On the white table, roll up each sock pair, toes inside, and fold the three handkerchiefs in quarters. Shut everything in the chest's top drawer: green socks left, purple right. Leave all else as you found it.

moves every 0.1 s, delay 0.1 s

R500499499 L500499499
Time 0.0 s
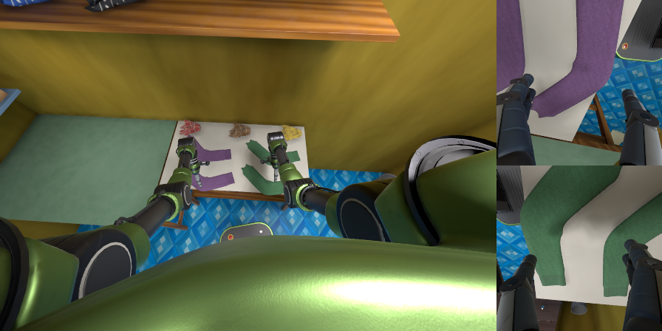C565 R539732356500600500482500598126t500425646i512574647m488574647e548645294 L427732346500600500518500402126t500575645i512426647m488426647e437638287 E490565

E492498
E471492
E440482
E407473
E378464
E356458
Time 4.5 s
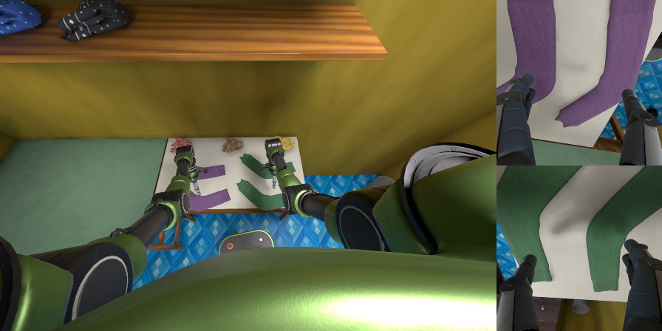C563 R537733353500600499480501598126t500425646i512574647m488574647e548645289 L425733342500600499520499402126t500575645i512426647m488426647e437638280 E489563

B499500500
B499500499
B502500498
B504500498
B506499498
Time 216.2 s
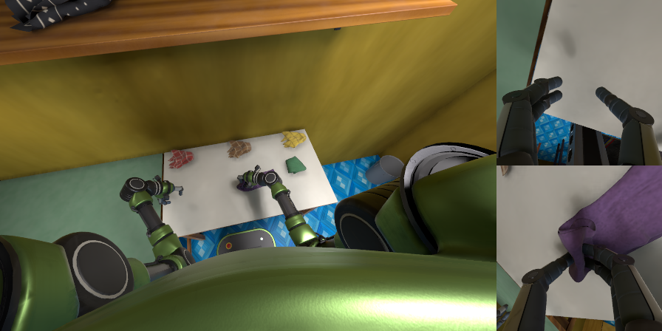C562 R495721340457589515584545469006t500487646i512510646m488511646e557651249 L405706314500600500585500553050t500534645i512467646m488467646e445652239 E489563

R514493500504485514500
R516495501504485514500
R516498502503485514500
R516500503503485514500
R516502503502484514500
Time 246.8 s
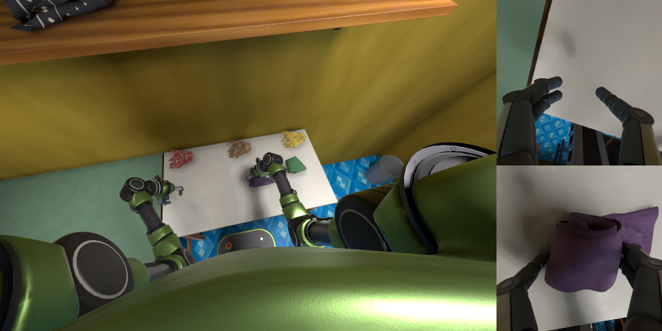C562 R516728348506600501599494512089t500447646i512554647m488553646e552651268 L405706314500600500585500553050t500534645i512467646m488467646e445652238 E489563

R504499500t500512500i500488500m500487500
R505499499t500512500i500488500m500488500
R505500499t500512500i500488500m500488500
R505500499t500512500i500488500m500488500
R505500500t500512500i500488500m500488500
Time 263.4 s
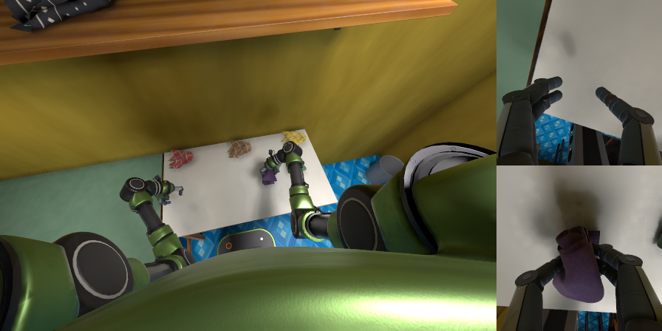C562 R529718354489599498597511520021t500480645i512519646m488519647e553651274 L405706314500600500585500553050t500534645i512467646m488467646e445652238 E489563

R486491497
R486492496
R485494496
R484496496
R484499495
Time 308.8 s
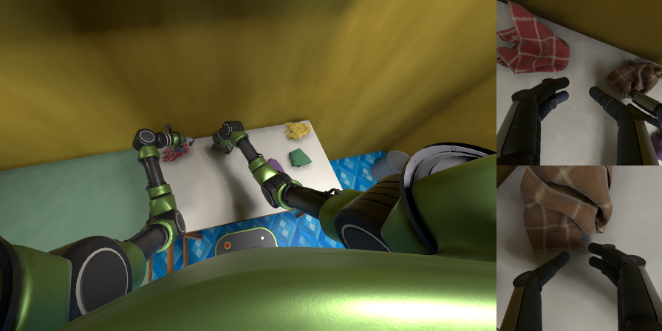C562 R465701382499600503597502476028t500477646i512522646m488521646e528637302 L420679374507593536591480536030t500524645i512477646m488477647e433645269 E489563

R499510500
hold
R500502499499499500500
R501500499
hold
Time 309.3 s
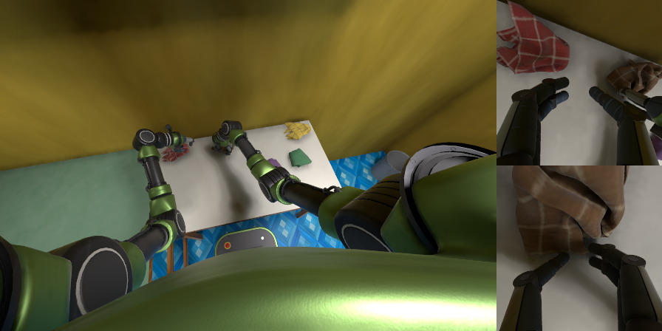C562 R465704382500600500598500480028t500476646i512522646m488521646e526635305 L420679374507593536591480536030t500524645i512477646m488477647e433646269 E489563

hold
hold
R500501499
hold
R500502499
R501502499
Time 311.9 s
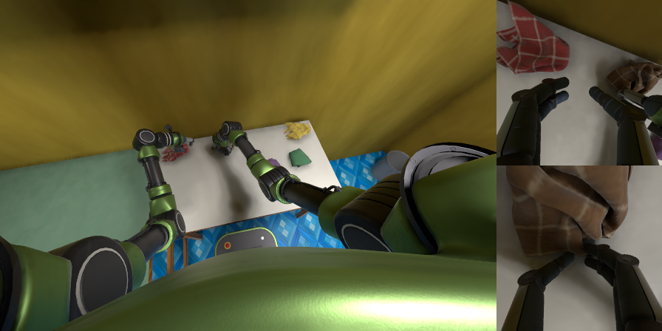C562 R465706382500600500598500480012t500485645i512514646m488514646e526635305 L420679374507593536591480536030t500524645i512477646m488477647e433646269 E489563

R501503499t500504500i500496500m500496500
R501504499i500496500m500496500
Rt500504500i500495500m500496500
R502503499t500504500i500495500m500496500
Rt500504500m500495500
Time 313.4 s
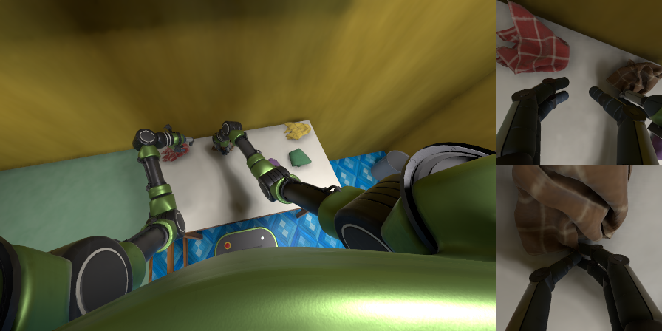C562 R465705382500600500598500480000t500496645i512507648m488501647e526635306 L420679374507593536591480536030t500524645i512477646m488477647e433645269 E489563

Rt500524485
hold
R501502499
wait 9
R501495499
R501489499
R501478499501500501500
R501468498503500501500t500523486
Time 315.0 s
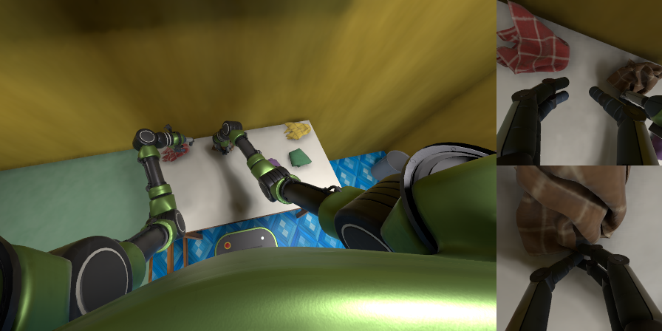C562 R465703382500600500598500480000t500497645i512506647m488500646e527636305 L420679374507593536591480536030t500524645i512477646m488477647e433645269 E489563

R502459497506500502500
R502455496507500503500
R503454496508501504500
R504454496509501504500i500478489
R505454496509501504500
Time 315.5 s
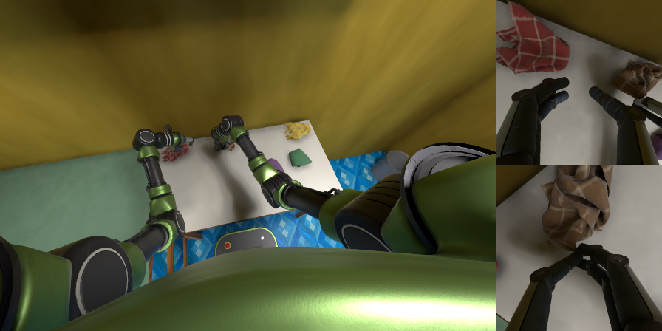C562 R465686381496599510598506480000t500497645i512506647m488500646e530640299 L420679374507593536591480536030t500524645i512477646m488477647e433646269 E489563

R505454495509500503500
R505454494509500504500
R505454494509500503500
R506454494509501504500
R506454494509502503500
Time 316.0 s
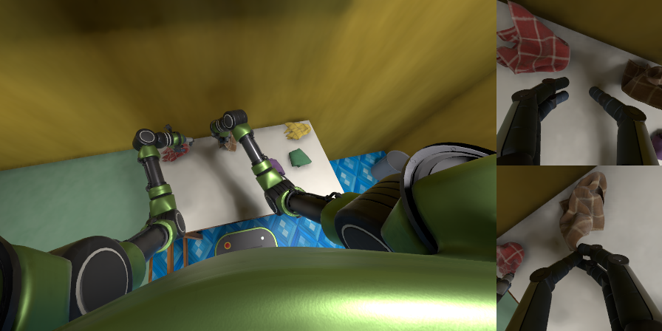C562 R467669380491597521597513481000t500497645i512506647m488500646e533643294 L420679374507593536591480536030t500524645i512477646m488477647e433645269 E489563

R506455493509502503500
R506454494509502503500
R506454493508502503500
R506454492508502503500
R506455492508502503500
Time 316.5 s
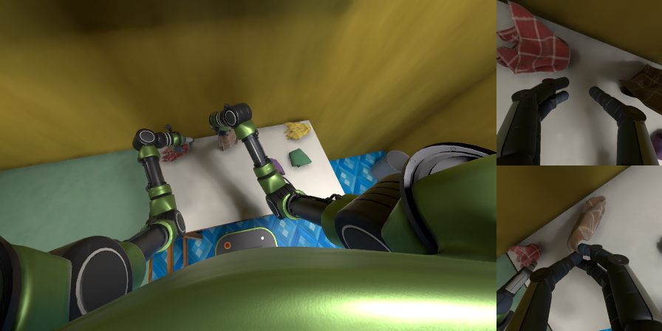C562 R469649378487593534596520480000t500497645i512506647m488500646e533644292 L420679374507593536591480536030t500524645i512477646m488477647e433645269 E489563

R507455492509502503500
R507455492509502503500
R508455491509502503500
R507456491508501503500
R507459491508501503500
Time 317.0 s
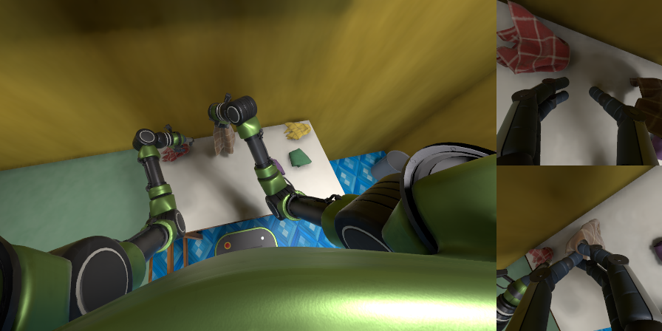C562 R471633376485588545595526481000t500497645i512506647m488499646e533644292 L420679374507593536591480536030t500524645i512477646m488477647e433645269 E489563

R506466493506501503500
R505474494505501502500
R504484496
hold
hold
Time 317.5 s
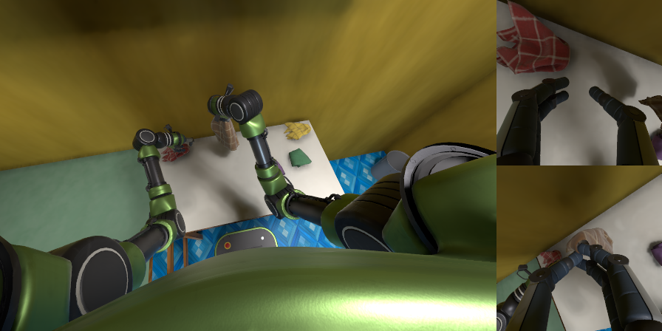C562 R473622373482584551593531482000t500497645i512506647m488499646e532643293 L420679374507593536591480536030t500524645i512477646m488477647e433645269 E489563

R501498499
hold
hold
hold
hold
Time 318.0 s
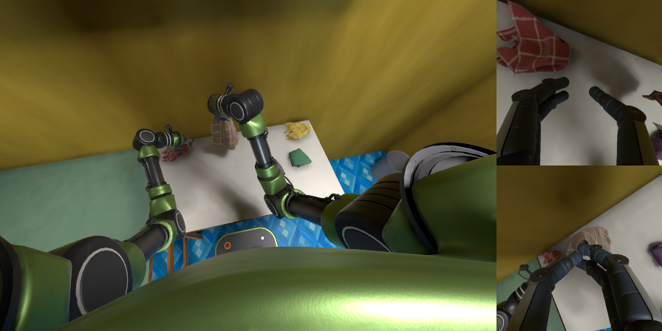C562 R473621373482584551593531482000t500497645i512506647m488499646e532643293 L420679374507593536591480536030t500524645i512477646m488477647e433645269 E489563

hold
hold
hold
hold
hold
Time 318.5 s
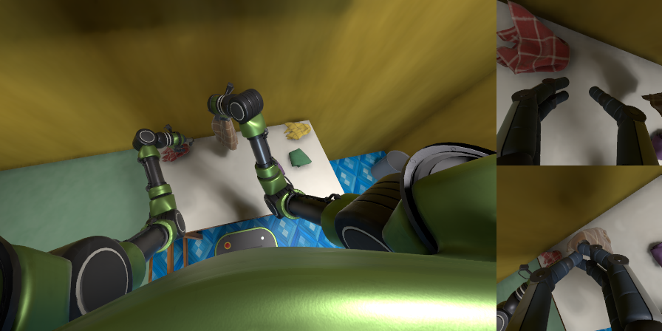C562 R473621373482584551593531482000t500497645i512506647m488499646e532643293 L420679374507593536591480536030t500524645i512477646m488477647e433645269 E489563

hold
hold
hold
hold
hold
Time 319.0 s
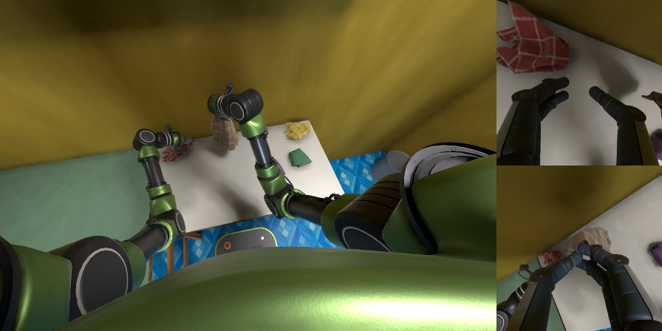C562 R473621373482584551593531482000t500497645i512506647m488499646e532643293 L420679374507593536591480536030t500524645i512477646m488477647e433645269 E489563

hold
hold
hold
hold
hold
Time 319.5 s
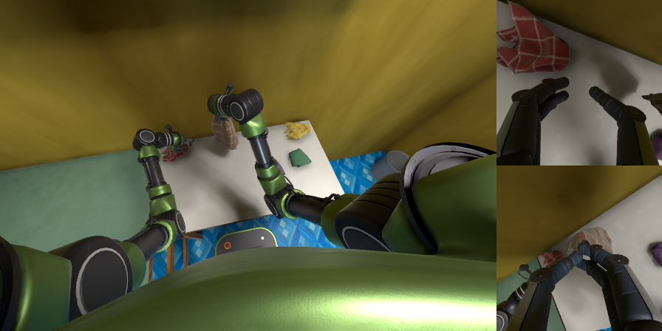C562 R473621373482584551593531482000t500497645i512506647m488499646e532643293 L420679374507593536591480536030t500524645i512477646m488477647e433645269 E489563

hold
hold
hold
hold
hold
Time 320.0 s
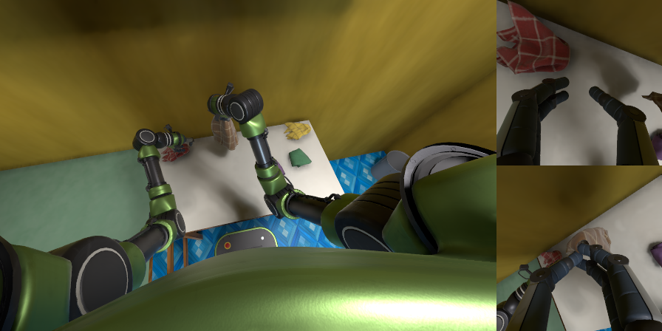C562 R473621373482584551593531482000t500497645i512506647m488499646e532643293 L420679374507593536591480536030t500524645i512477646m488477647e433645269 E489563

hold
hold
hold
hold
hold
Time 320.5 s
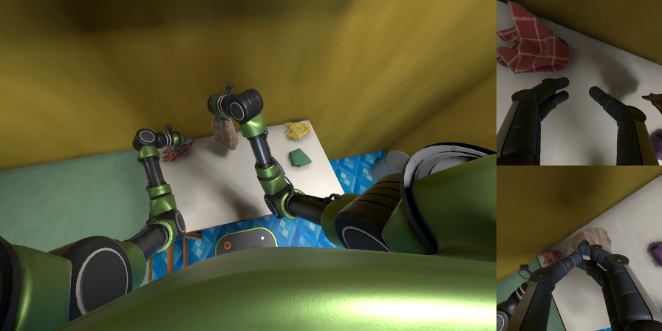C562 R473621373482584551593531482000t500497645i512506647m488499646e532643293 L420679374507593536591480536030t500524645i512477646m488477647e433645269 E489563

hold
R503499499501499500500 L503498499499499498500
R505499499501497500500 L507497498497497496500
R510499499502494499500 L512496497495495492500
R513499500503492499500 L517495496494493488500
R516499500504490499500 L520494495492491486500
R517499500504489498500 L521494494491490484500
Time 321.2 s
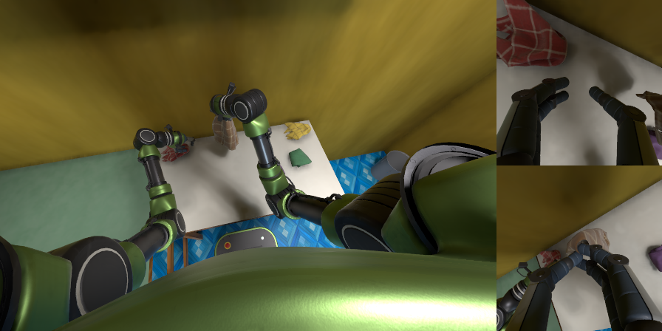C562 R476621374479583552595530490000t500497645i512506647m488499646e534644292 L424678373515594530585472544030t500524645i512477646m488477647e433645269 E489563

R517499499504488498500 L522494494491489484500
R517499499504488498500 L522494494491489483500
R517499500504488498500 L523494494491489483500
R518499500504488498500 L522494494491489483500
R518498500504488498500 L523495494491490483500
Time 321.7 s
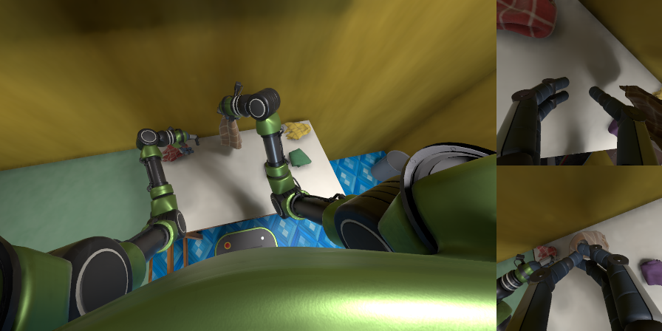C562 R482621374473581553596528506000t500497645i512506647m488499646e539644293 L432676371531592523571462559030t500524645i512477646m488477647e434646268 E489563

R518499500504488498500 L522495494491490484500
R517499500504488498500 L523495494490490484500
R517499500504488498500 L522494494490489484500
R518499500504488498500 L523494494491489483500
R518498500504488498500 L522495494491489483500
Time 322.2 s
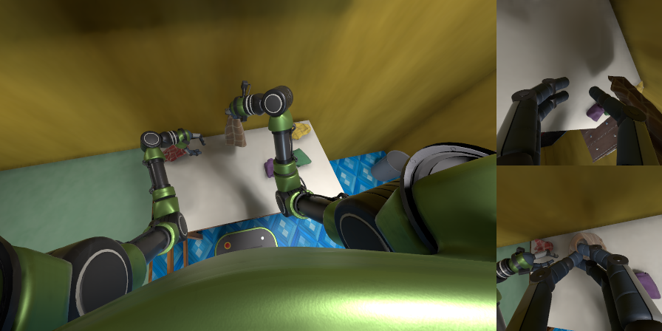C562 R489621374467578552594524523000t500497645i512505647m488499646e543645294 L442674369548586516552457573030t500524645i512477646m488477647e435647266 E489563

R517498500504488498500 L522495494491489483500
R517498499504488498500 L522495494491489483500
R517499500504489498500 L522495494491490484500
R516499500504489498500 L521496494492491485500
R513499500504491499500 L517496495493492487500
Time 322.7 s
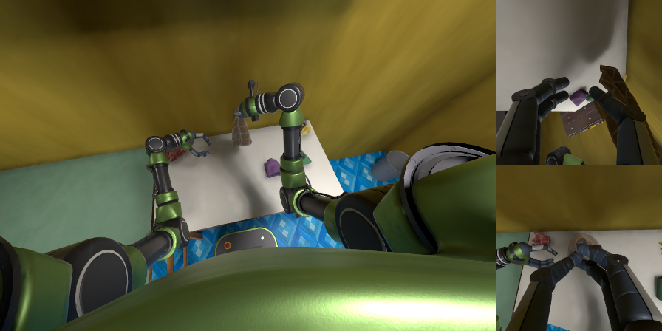C562 R495620375460576551590520540000t500497645i512505647m488499646e546644296 L451672367565575515530457585030t500524645i512477646m488477647e437648262 E489563

R510499500503493499500 L513496496495494490500
R506499499 L508498497497496494500
hold
hold
L500499499
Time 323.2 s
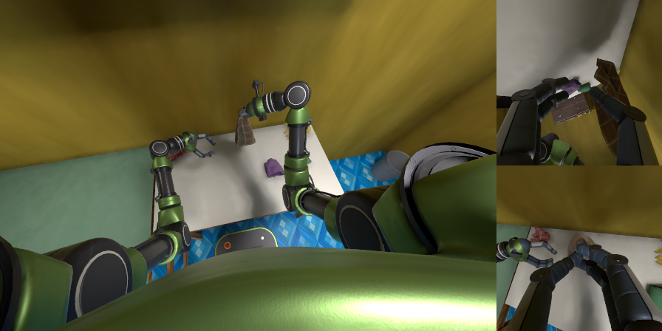C562 R498620375457575550586518547000t500497645i512505647m488499646e547644297 L455671366572568515519459589030t500524645i512477646m488477647e438649260 E489563

hold
hold
hold
hold
hold
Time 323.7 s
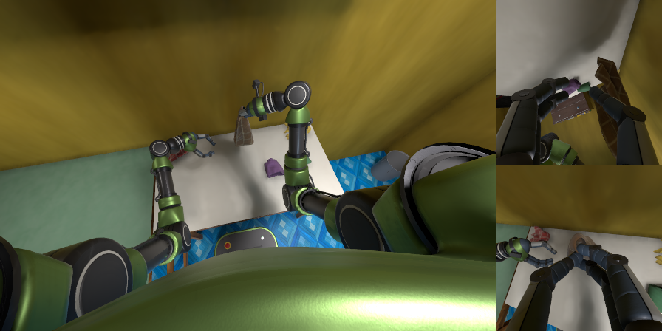C562 R498620375457575550586518547000t500497645i512505647m488499646e547644297 L455671366572568515519459589030t500524645i512477646m488477647e438649260 E489563

R499499498
hold
hold
L500499498
R501500499
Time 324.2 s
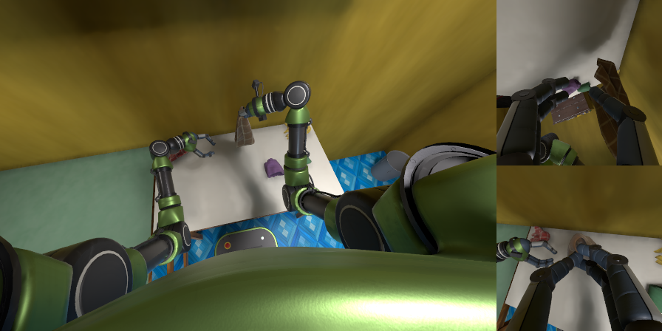C562 R498620375457575550586518547000t500497645i512505647m488499646e547644297 L455671366572568515519459589030t500524645i512477646m488477647e438649260 E489563

hold
L500500499
hold
hold
hold
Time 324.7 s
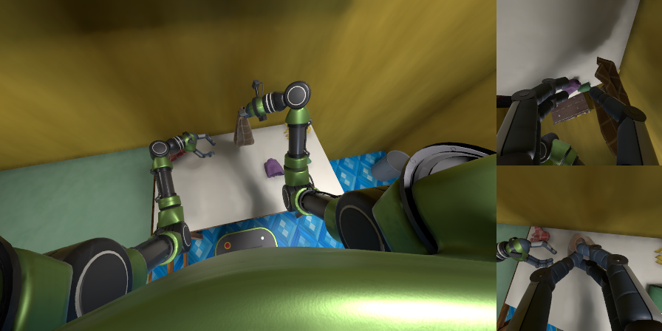C562 R498620375457575550586518547000t500497645i512505647m488499646e547644297 L455671366572568515519459589030t500524645i512477646m488477647e438649259 E489563

hold
hold
hold
L500499499
hold
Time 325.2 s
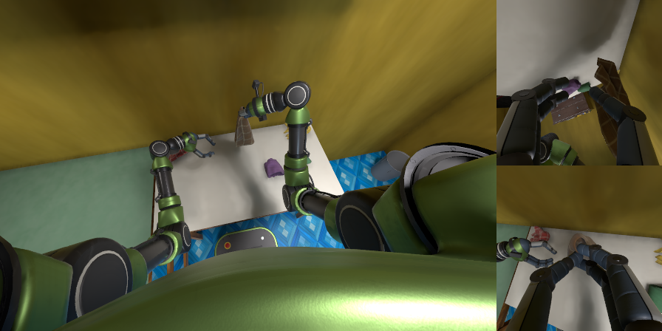C562 R498620375457575550586518547000t500497645i512505647m488499646e547644297 L455671366572568515519459589030t500524645i512477646m488477647e438649259 E489563

hold
hold
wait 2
L504499498500499500500
L509499496500498499500
L517499495500497498500
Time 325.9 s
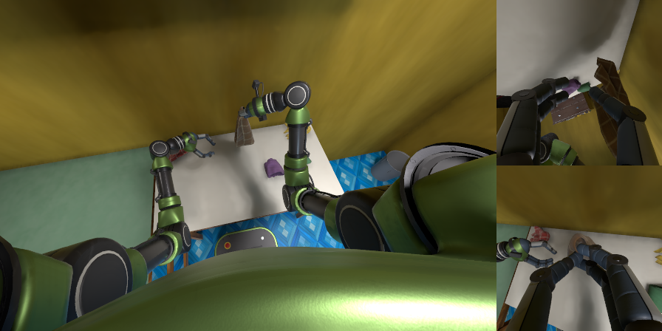C562 R498620375457575550586518547000t500497645i512505647m488499646e547644297 L456670365572568516519459589030t500524645i512477646m488477647e439649259 E489563

L523500494500495497500
L528500494500494497500
L530500495500493497500
L532499496500493496500
R500499499 L533499498501493496500
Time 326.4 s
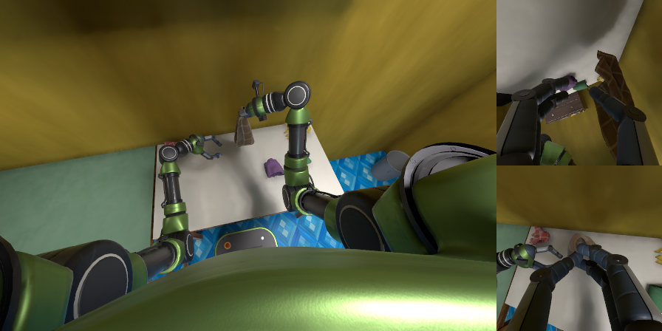C562 R498620375457575550586518547000t500497645i512505647m488499646e547644297 L466671364573565521510459591030t500524645i512477646m488477647e442651252 E489563

L533499501501494496500
L532500503501495497500t500501500
L531500506500496498500
L531500509
L529501511
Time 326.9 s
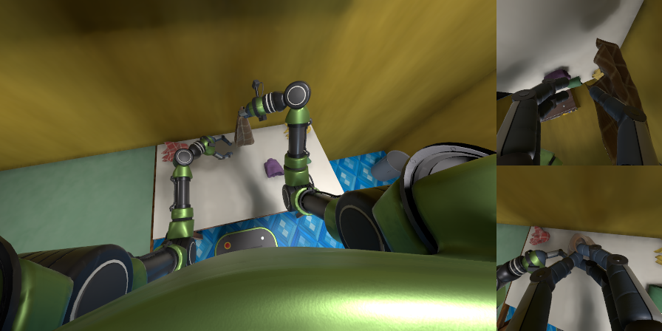C562 R498620375457575550586518547000t500497645i512505647m488499646e547644297 L479671366574562527502458591030t500524645i512477646m488477647e444651249 E489563

L527501512
L522501511
L516500508
L510500505
hold
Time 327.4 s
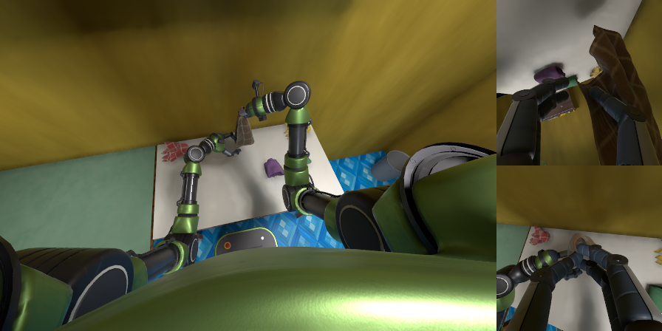C562 R498620375457575550586518547000t500497645i512505647m488499646e547644297 L487671370574562527502458591030t500524645i512477646m488477647e445650253 E489563

hold
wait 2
Lt500495500i500505500m500505500
hold
Lt500495500i500505500m500505500
Lt500495500i500505500m500505500
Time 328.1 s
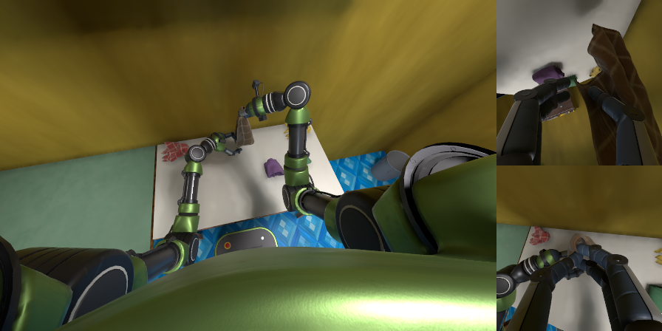C562 R498620375457575550586518547000t500497645i512505647m488499646e547644297 L488671371574562527502458591023t500520645i512481647m488481647e445650253 E489563

Lt500495500i500505500m500505500
Lt500495500i500505500m500505500
Lt500495500i500505500m500505500
Lt500495500i500505500m500505500
Lt500495500i500505500m500505500
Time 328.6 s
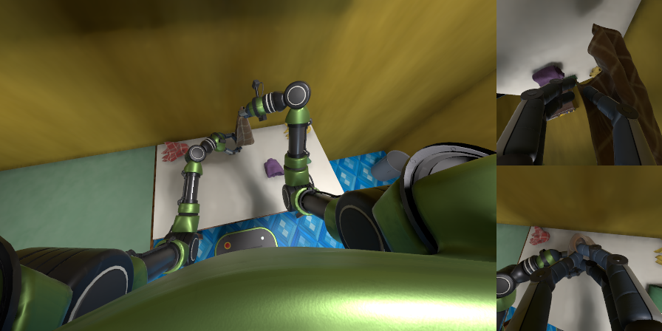C562 R498620375457575550586518547000t500497645i512505647m488499646e547644297 L488671371574562527502458591009t500513646i512487647m488488647e445650253 E489563

Lt500495500i500505500m500505500
Lt500495500i500505500m500505500
Lt500495500i500505500m500506500
Lt500495500i500505500m500506500
Lt500495500i500505500m500506500
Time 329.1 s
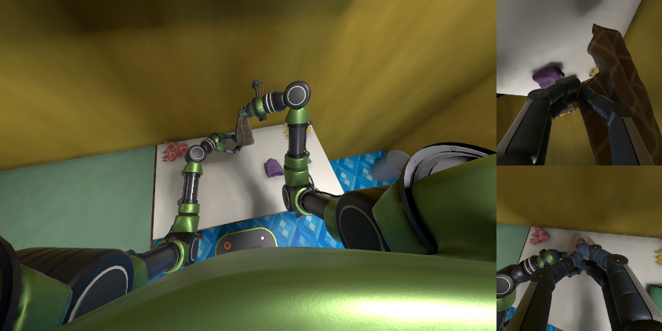C562 R498620375457575550586518547000t500497645i512505647m488499646e547644297 L488671371574562527502458591000t500507646i512494647m488494648e445650253 E489563

Lt500494497i500504498m500505497
Lt500484492i500512494m500514493
Lt500476486i500519490m500520489
Lt500474484i500521489m500522488
hold
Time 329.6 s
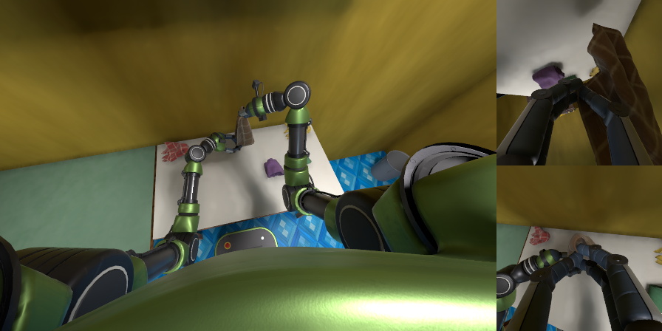C562 R498620375457575550586518547000t500497645i512505647m488499646e547644297 L488671371574562527502458591000t500504645i512497646m488496647e445650253 E489563

Lt500476485
L499500500
Lm500521489
hold
hold
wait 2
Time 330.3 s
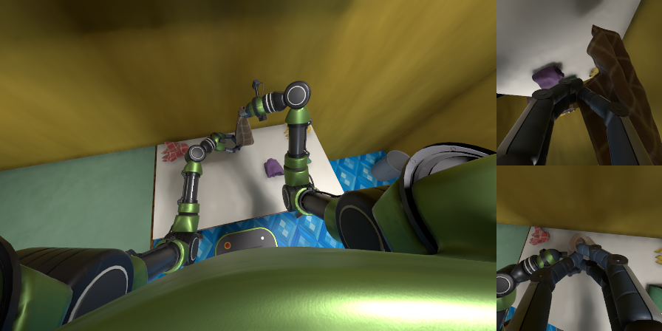C562 R498620375457575550586518547000t500497645i512505647m488499646e547644297 L488671371574562527502458591000t500503645i512497647m488496647e445650253 E489563

hold
hold
hold
L499499500
hold
hold
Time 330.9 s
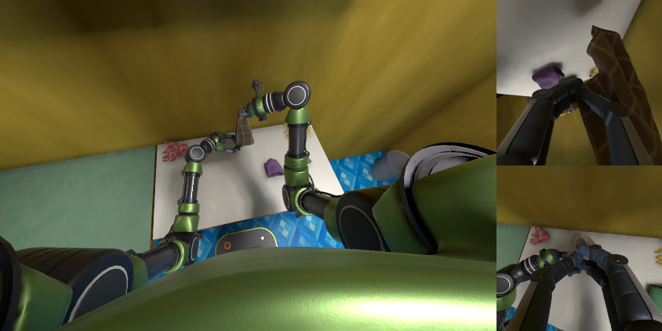C562 R498620375457575550586518547000t500497645i512505647m488499646e547644297 L487671371574562527502458591000t500503645i512497647m488496647e445650254 E489563

hold
hold
hold
hold
hold
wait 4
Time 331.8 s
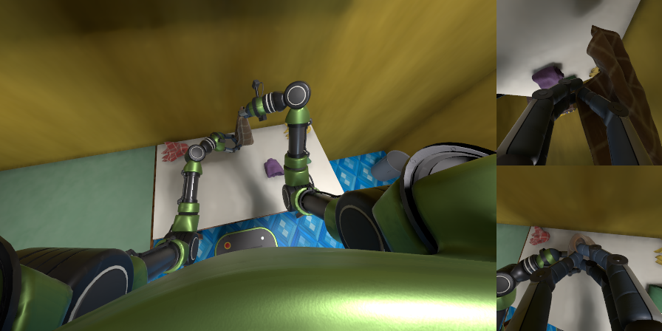C562 R498620375457575550586518547000t500497645i512505647m488499646e547644297 L487671371574562527502458591000t500503645i512497647m488497647e445650254 E489563

hold
R500500498 L496499497500500501500
R500502498 L490499496501500502500
R500504497501499499500 L482498494501500503500
R500506497 L475497492501501505500
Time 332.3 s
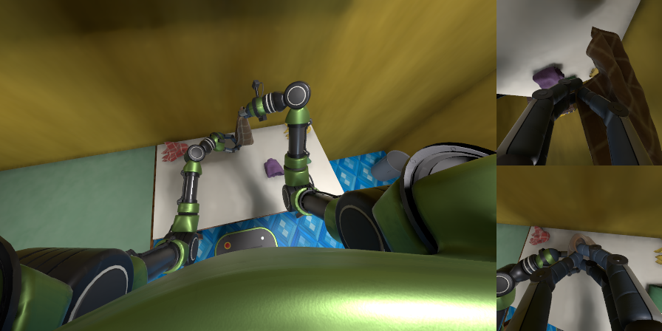C562 R498621375457575550586518547000t500497645i512505647m488499646e547644296 L485671370573563527502458591000t500503644i512496647m488497647e445650253 E489563

R500508496501499498500 L470494491501501506500
R501509496501499498500 L467493490501501507500
R501510495501499498500 L466490490501500507500
R501511495501498498500 L466490489500500508500
R501512494502498498500 L467488488501500508500
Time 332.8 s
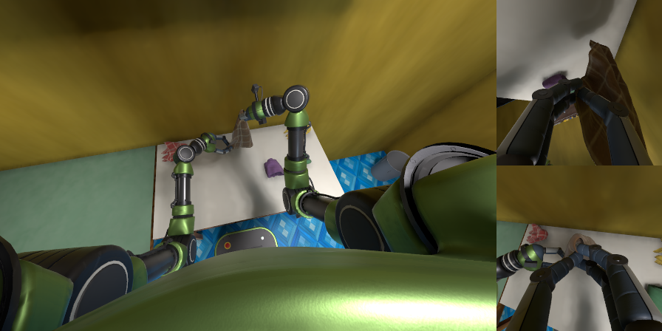C562 R498624374458576550586515549000t500497645i512505647m488499646e548645293 L473669367568568528506457590000t500503644i512496647m488496647e444651251 E489563

R501512494502498497500 L468486488501500509500
R501512494 L469483488501500510500
R501511493502499497500 L471480489501500510500
R501511493502499497500 L473477489501500510500
R502512493502498497500 L475475489501499510500
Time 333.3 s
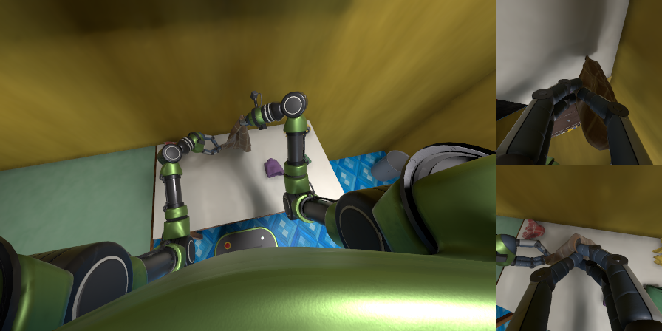C562 R499629372460576551585511551000t500497645i512505647m488499646e548647289 L461663363558576529512457590000t500502644i512496647m488496647e443651249 E489563

R502513492502498497500 L477473488502499511500
R502514491502498497500 L480471488502499511500
R501515490502498496500 L483469487504500512500
R502515489502498496500 L486467487505500513500
R502515489502497496500 L489467488505499513500
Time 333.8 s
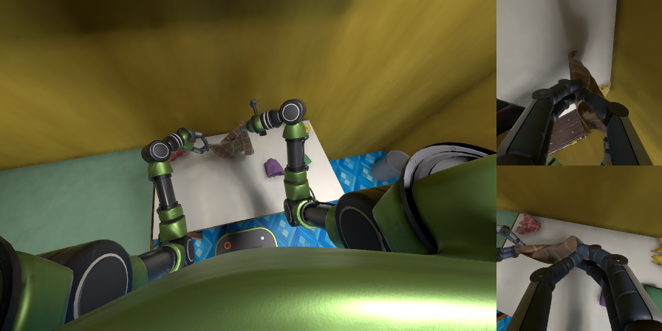C562 R499635369462576552584506553000t500497645i512505647m488499646e549649283 L452652358546583532517457588000t500502644i512496647m488496647e442651249 E489563

R502514489502497496500 L492468488505499512500
R502512491502498497500 L496473490504499510500
R502509493502499497500 L498479492503500508500
R501505495 L500487495
hold
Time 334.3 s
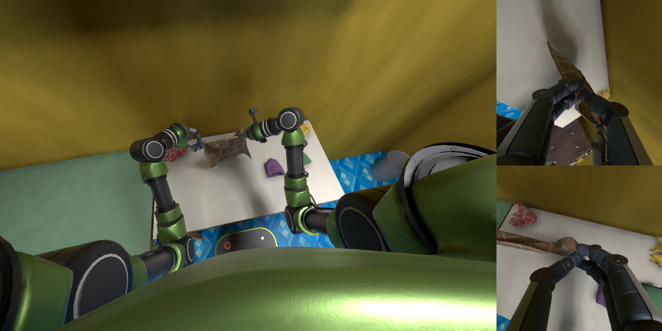C562 R500640366464577553583500556000t500497645i512504647m488499646e549650278 L449642355533587537523455586000t500502644i512496647m488496647e442651250 E489563

hold
L500499499
hold
hold
hold
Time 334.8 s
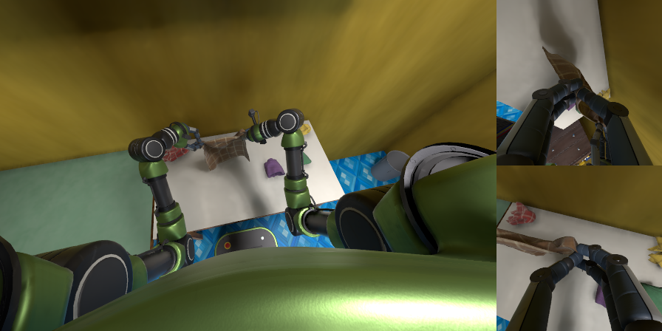C562 R500641365465577553583499556000t500497645i512504647m488499646e549650278 L449641355532587537524455586000t500502644i512496647m488496647e442651251 E489563

hold
hold
hold
hold
hold
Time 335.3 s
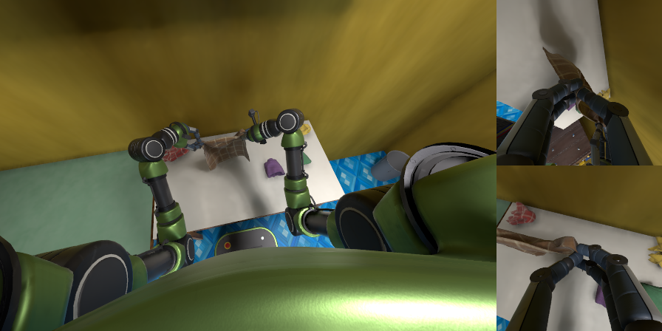C562 R500641365465577553583499556000t500497645i512504647m488499646e549650278 L449641355532587537524455586000t500502644i512496647m488496647e442651251 E489563

hold
hold
hold
hold
hold
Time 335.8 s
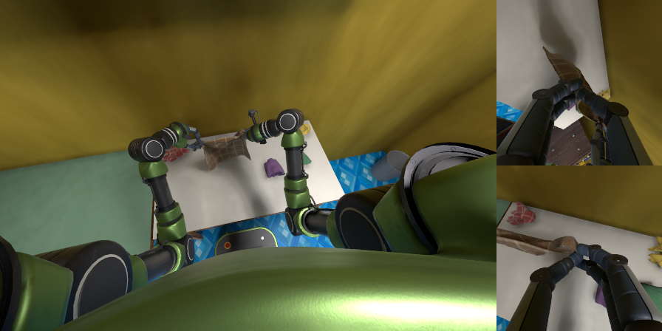C562 R500641365465577553583499556000t500497645i512504647m488499646e549650278 L449641355532587537524455586000t500502644i512496647m488496647e442651251 E489563

hold
hold
hold
hold
hold
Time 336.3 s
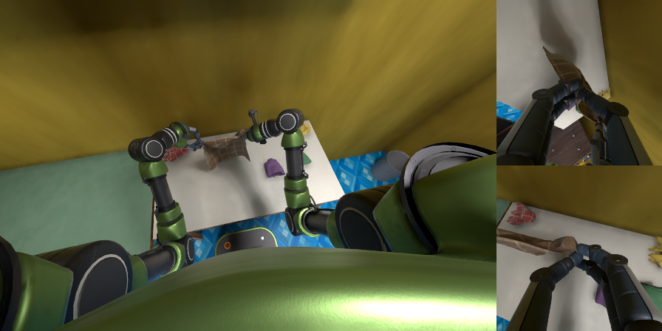C562 R500641365465577553583499556000t500497645i512504647m488499646e549650278 L449641355532587537524455586000t500502644i512496647m488496647e442651251 E489563

hold
hold
hold
hold
hold
